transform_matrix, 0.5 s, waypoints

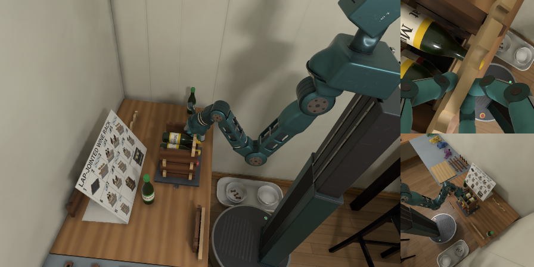R 458 -26 234, 7 -33 -94, -98 -21 -1, 7, tips 0 -21 152, 6 3 148, -6 4 147. Base. Camera 305 739 1026, 13 -70 -71, -96 -27 10
matrix: 0.192 -0.979 0.074 0.458 -0.922 -0.206 -0.327 -0.026 0.335 -0.005 -0.942 0.234; gripper: 0.007; thumb: 0.000 -0.021 0.152; index: 0.006 0.003 0.148; middle: -0.006 0.004 0.147
base: 0.000 0.000 0.000

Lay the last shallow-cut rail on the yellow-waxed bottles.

matrix: 0.192 -0.979 0.074 0.457 -0.923 -0.206 -0.326 -0.025 0.335 -0.006 -0.942 0.224; gripper: 0.015; thumb: 0.000 0.019 0.123; index: -0.007 -0.020 0.132; middle: 0.003 -0.017 0.136
